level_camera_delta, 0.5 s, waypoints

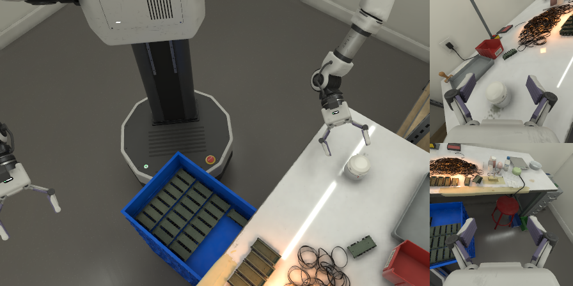R -403 744 206, 45 49 -75, -77 -22 -60, 96. L 362 875 451, 21 23 -95, -89 46 -8, 96. Camera 988, -1 88 48, 100 1 0

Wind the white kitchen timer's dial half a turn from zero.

R500500500500500500500 L534556543495472553500
